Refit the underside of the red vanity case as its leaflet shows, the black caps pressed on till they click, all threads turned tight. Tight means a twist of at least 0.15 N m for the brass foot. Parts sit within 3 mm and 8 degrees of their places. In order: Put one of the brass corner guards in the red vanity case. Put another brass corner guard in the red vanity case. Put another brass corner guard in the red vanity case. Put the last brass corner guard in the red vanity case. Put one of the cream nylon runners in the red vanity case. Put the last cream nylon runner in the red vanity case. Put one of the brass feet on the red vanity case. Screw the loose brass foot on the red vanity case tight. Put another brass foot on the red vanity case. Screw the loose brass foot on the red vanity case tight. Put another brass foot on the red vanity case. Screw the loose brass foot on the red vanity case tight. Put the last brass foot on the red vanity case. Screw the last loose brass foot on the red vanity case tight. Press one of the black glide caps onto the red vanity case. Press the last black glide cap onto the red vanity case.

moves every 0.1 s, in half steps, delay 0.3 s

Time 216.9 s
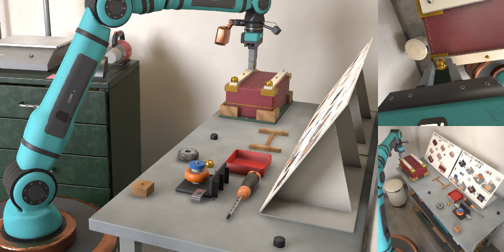C519 R562599707500600501487501401032

hold
hold
hold
R496496500500500500468
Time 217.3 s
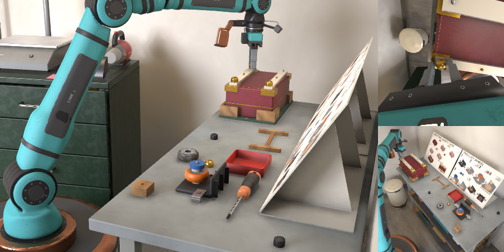C519 R562599707500600500503500400032

hold
hold
hold
R497496501500510500500
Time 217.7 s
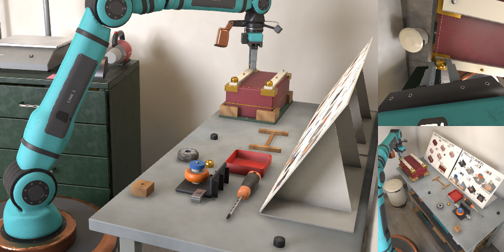C519 R562599707500600500504500400023

R497496501500524500500
R497496501500554500500
R497496501500588500500
R497496501500616500500
R497496501500632500500
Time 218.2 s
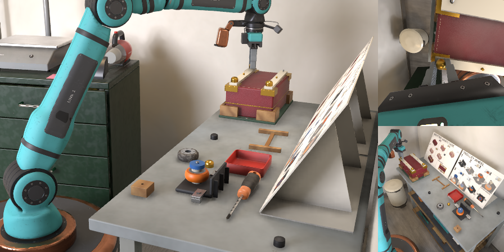C519 R562599707500600500496500400023

R497496501500640500500
R497496501500642500500
R497496501500642500500
R497496501500642500500
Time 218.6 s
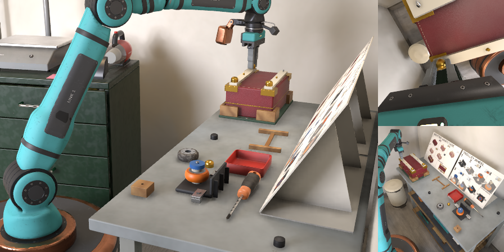C519 R562599707500600500431500428023

R497496501500642500500
R497496501500642500500
R497496501500640500500
R497496501500640500500
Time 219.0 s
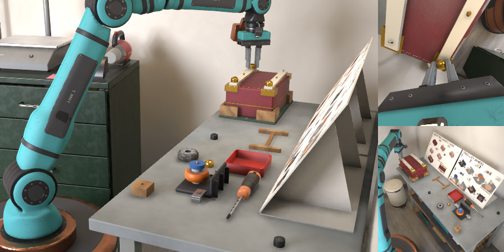C519 R562599707500600500401500489023

R497496501500642500500
R497496501500642500500
R497496501500642500500
R497496501500642500500
